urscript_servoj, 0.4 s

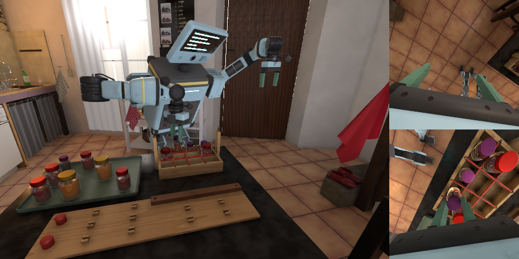R joints 134 50 -99 128 -84 86 -37, 406 -197 867, -1 -1 -100, 91 41 -1, 31. L joints 6 127 45 98 124 -96 32, 465 367 1080, 0 0 -100, 0 -100 0, 110. Torso joints 320. Base. Camera 1091 -543 1172, -79 51 -33, 55 84 -1
servoj([2.3473, 0.8720, -1.7276, 2.2342, -1.4581, 1.5009, -0.6509]) # right
rq_move(184) # right
servoj([0.1104, 2.2122, 0.7774, 1.7062, 2.1639, -1.6817, 0.5561]) # left
rq_move(0) # left
set_torso([0.320])
set_base([0.000, 0.000, 0.0000])

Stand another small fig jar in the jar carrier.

servoj([2.2912, 0.8670, -1.7977, 2.2388, -1.5574, 1.4321, -0.6395]) # right
rq_move(253) # right
